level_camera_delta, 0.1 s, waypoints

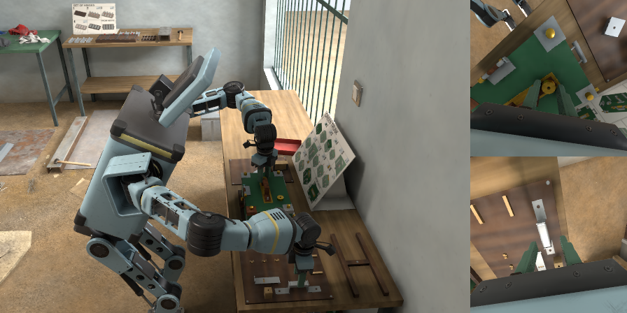R 206 1016 914, -1 100 0, 7 0 -100, 44. L 120 960 1398, 0 100 1, 70 -1 71, 32. Base. Camera 1089, 0 52 85, 100 0 0

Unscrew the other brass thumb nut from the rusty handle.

R500500501500499500500 L500500500500499500482
